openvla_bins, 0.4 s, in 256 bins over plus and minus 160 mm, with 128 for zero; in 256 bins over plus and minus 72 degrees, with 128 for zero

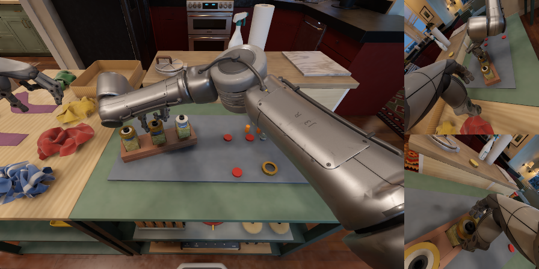R -187 -47 671, -1 70 72, 65 -54 53, 69, tips 11 7 134, 26 93 136, 7 92 136, -11 45 65. L -477 -92 495, 0 69 72, -85 38 -37, 67, tips 12 -9 134, 25 -93 136, 7 -93 135, -11 -43 71. Base. Head 0 46. Camera 599, 0 -69 -72

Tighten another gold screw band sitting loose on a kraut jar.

127 128 128 128 89 88 166 128 128 128 128 128 128 128 128 128 128 127 131 128 128 128 128 128 128 167 128 128 128 128 128 128 128 128 128 128 128 128 128 128 128 128 128
